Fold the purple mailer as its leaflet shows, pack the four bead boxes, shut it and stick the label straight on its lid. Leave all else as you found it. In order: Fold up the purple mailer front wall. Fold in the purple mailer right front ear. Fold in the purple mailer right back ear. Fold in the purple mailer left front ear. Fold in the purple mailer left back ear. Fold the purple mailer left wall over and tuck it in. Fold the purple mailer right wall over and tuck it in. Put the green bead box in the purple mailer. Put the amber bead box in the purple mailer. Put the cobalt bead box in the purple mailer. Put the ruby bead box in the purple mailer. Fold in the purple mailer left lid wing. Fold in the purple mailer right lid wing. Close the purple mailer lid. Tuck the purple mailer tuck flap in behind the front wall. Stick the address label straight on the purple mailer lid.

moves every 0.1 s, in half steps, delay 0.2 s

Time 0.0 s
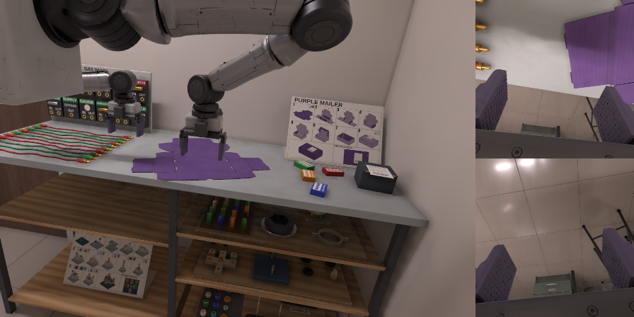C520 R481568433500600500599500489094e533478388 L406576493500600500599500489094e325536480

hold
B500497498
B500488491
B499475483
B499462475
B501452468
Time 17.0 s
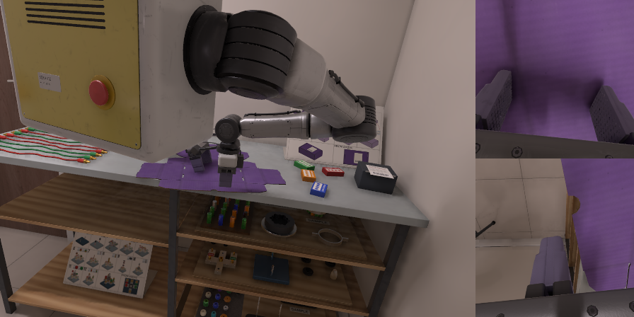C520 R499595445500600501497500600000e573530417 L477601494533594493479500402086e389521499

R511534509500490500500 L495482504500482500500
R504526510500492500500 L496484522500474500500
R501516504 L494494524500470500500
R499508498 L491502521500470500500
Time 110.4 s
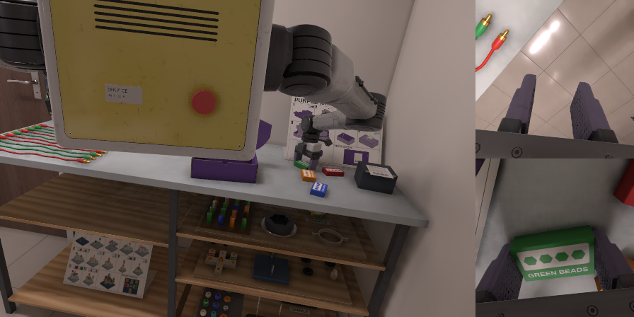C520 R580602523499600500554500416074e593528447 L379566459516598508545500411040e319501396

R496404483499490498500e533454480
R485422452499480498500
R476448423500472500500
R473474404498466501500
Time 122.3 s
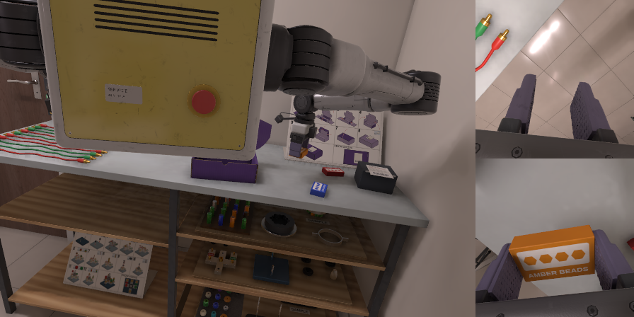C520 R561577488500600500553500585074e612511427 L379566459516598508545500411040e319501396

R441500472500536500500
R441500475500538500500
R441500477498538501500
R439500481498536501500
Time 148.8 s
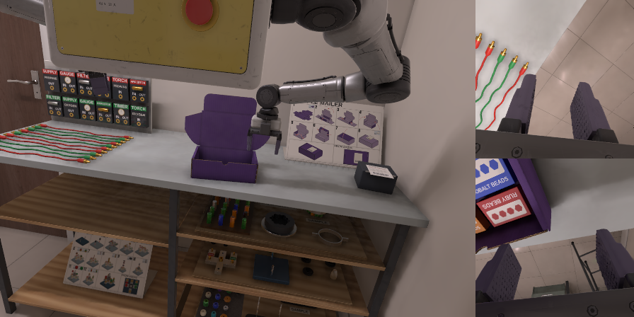C520 R531573471500600500598500482082e596504434 L400538475517598505527500404040e327471421

B500496432
B501496438
B501497448
B500498459
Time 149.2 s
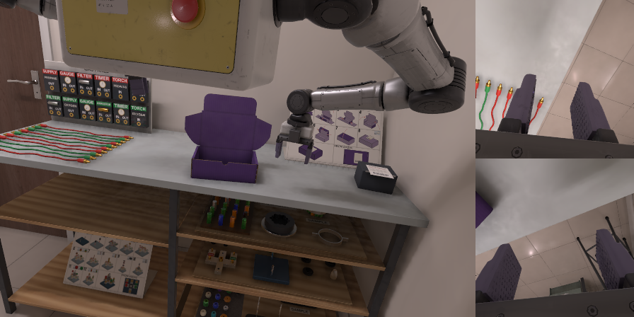C520 R553573456500600500592500461082e609504406 L425538487518598501506500400040e343471451

B500499473
B500499488
hold
hold
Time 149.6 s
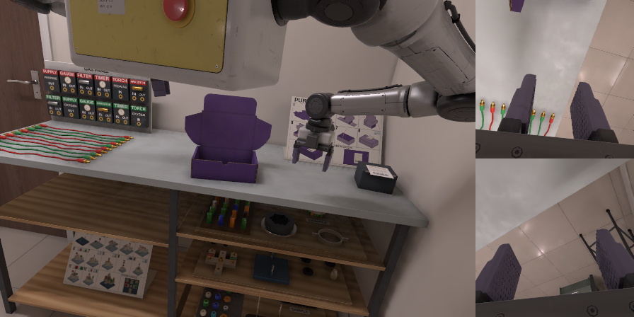C520 R562573447500600500587500451082e613504388 L439538492518598499495500400040e355471467

hold
hold
R500500500
hold
hold
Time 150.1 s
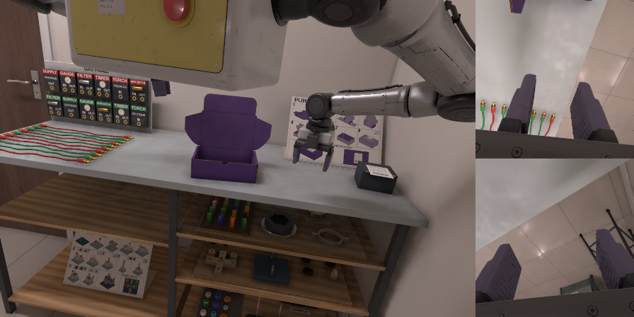C520 R562573447500600500587500451082e613504388 L439538492518598499495500400040e356471467

R495494515501484502497
R489486530503468503500
R486482536504462502500
R488482535504462502500
R488484532503464503497
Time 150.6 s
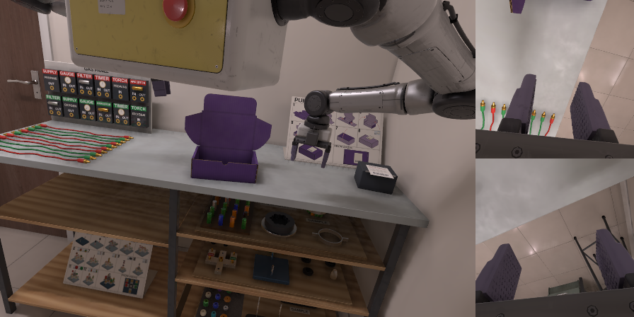C520 R561571452499600501594502466081e612504390 L439538492518598499495500400040e356471467

R488484535503464503500
R488484535504462502497
R488484535504462502500
R488484535504464502497
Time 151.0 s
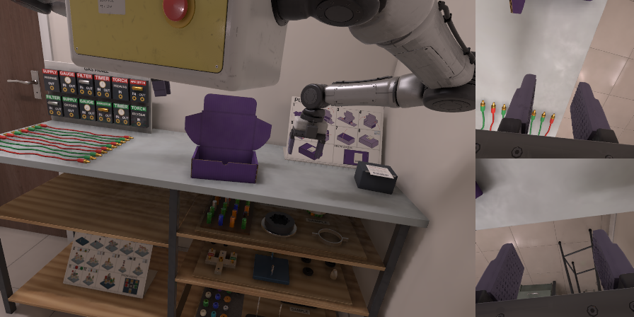C520 R558567459496600503600504494073e610502396 L439538492518598499495500400040e356471467

R488484535504464502500e488484529
R488484532503462503497
R488482532503462503500
R486484533503464503497
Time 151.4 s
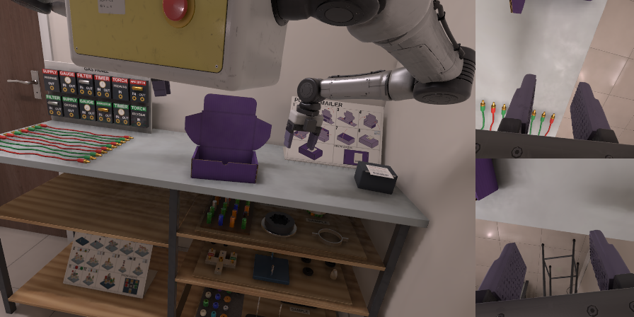C520 R555564466494600504597505522067e608499402 L439538492518598499495500400040e356471467

R488484535504464502500
R488484535504462502497
R486484533504462502500
R486484533504464502497
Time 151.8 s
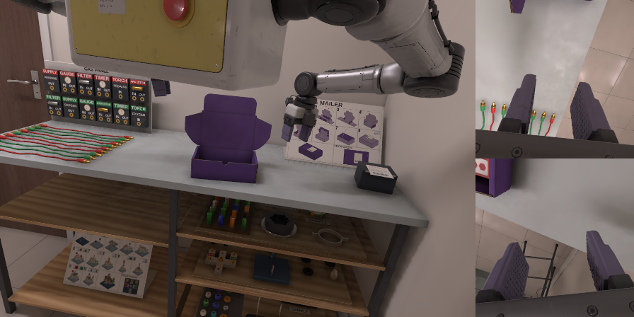C520 R552560474491600504587506549061e605497407 L439538492518598499495500400040e356471467

R489484533503464503500
R489484533503462503497
R486484533504462502500
R486484533504464502497e480486528
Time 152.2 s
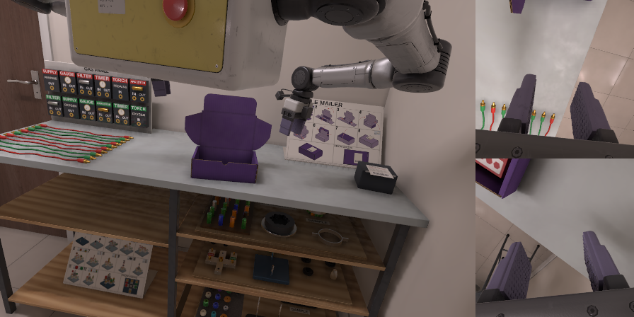C520 R550557481488599503570506572055e601495413 L439538492518598499495500400040e356471467

R489482533503464503500 L503502503
R489482533504462502497 L519508518500498500500
R486484533504462502500 L534516536500496500500
R486484533504464502497 L547524552498494501500
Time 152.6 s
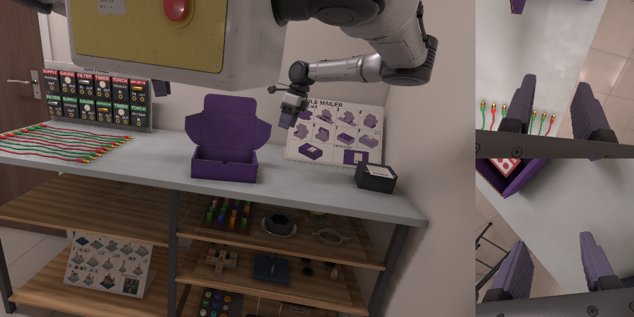C520 R547553489485599502546505588049e597493419 L440538493518598499495500400040e356471467

R486486533504464502500 L555528558497494500500
R486486533503462503497 L557530551499494498500
R483488536503464503500 L554530538500496500500e563506546
R474490541503472500497 L545530522e556504537
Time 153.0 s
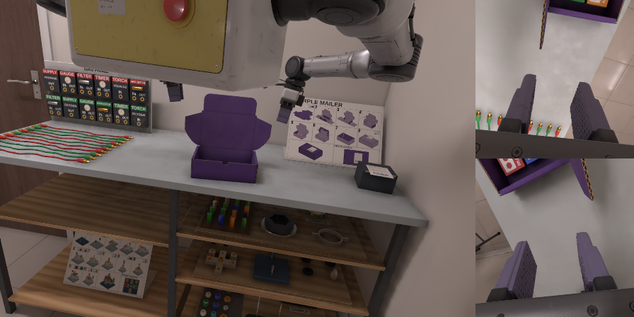C520 R544550496483599500519503598043e591492424 L450544504517598498499498400040e367472478

R468494546503480500500 L536526508
R462504541501488502500 L518516500
R462512530
R475510517
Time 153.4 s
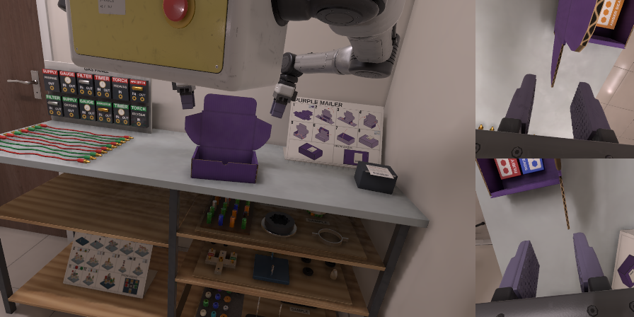C520 R538548505482598498500502600040e582491431 L460550508517599498500498400040e379473486

hold
hold
hold
R497526500500500500493 L503526500500500500493
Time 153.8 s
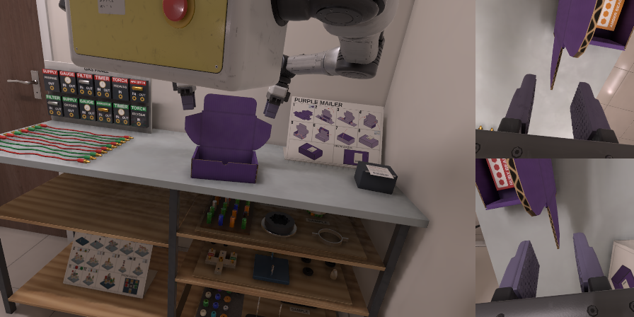C520 R534550508482598498499502600040e575492435 L460550508517598499500499400040e379474486

R494550500e486520502 L506550500
R493554498 L506554498
R496540501 L506540500
R498524501 L503522503500498500493
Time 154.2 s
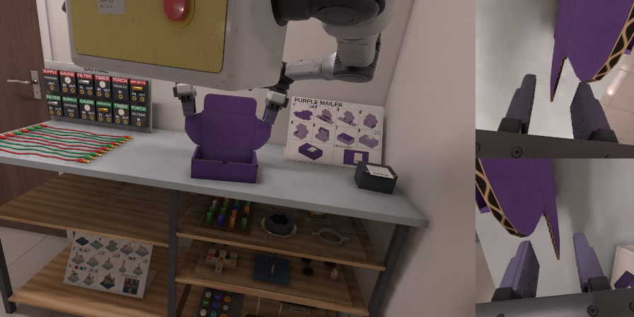C520 R533557508482598498499502600040e573495435 L460557508517598498500498400036e381476487

R499508498502500499493
L502500499500500500493
R500498500500500500493
L500500500500500500493
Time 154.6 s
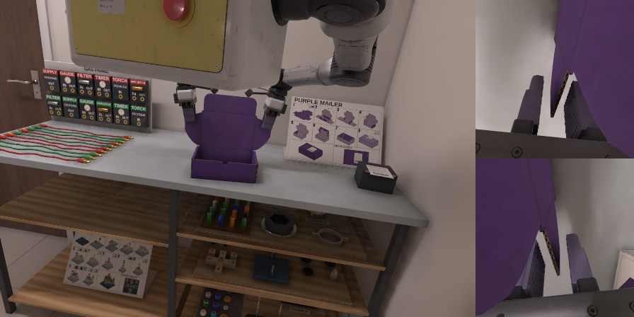C520 R532561508483598499499501600027e571497435 L461561508517598498501498400022e383478488

R500500500500500500493
L500498500500500500496
R500500500500500500495
L500500500500500500497
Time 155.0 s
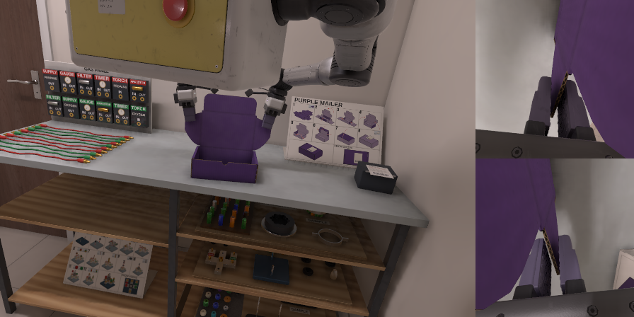C520 R532561508482598499499501600013e571497435 L461561508517599498501498400008e383478488

R500500500500500500497
hold
R500500500500504500500 L499500498500498500500
R500500494500516500500 L500500494500484500500
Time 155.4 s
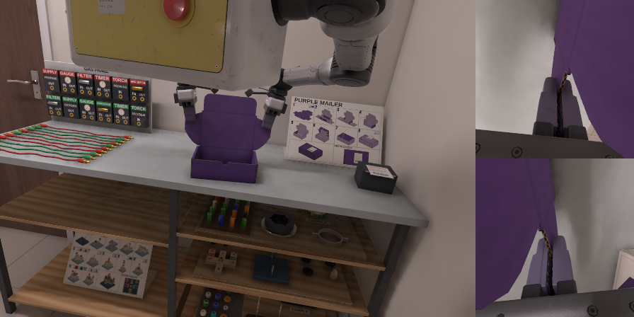C520 R533561508482598499499501600002e571497435 L461561508517599499501498400002e383478488

R501500489500530500500 L501500489500470500504
R499500487500536500504 L502500487500464500500
R498500486499538498500 L502500487498462501500
R497500487499538498500 L502500487497462500500
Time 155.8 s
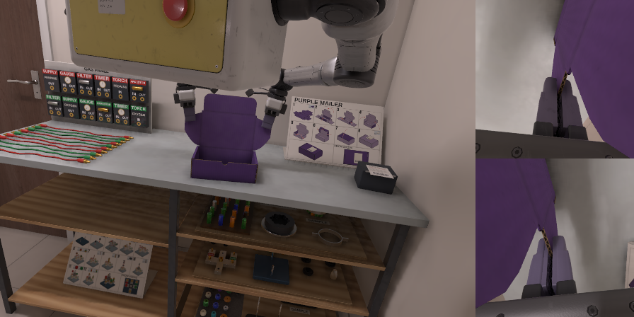C520 R532561507483598502514501599002e574498434 L461561506517599502516499401002e382479488

R495500488500538500500e516496491 L504500486500462500500e504498505
R495500488500538500500e515492495 L505500488500462500500
R495500488499538498500 L506500489498462501500
R495500488497538500500 L508500488498462501500
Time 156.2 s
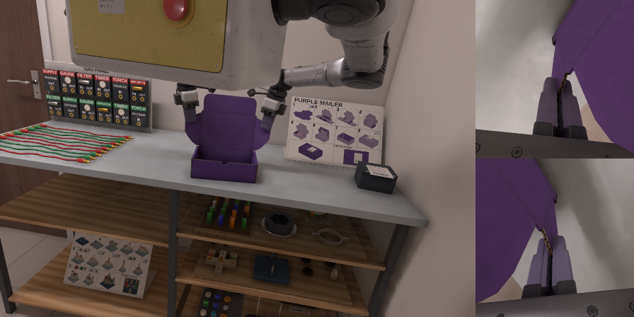C520 R531561504484599506542501591002e578498432 L462561503516599506543499410002e382479488

R494500490499538498500 L508500488498462501500
R494500490500538500500 L509500489500464500500
R491500489500538500500 L508500491500464500500
R491500492499538498500 L509500492498462501500
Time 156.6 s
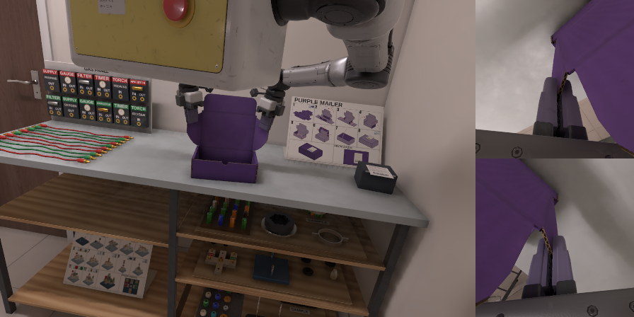C520 R530561501487599510566501575002e580497430 L464561501513599510567499426002e384481488

R491500492497538500500 L511500491498462501500
R491500492500538500500 L512500492500462500500
R491500492500538500500 L512500492500462500500
R488500495500538500500 L512500495500462500500e517506507
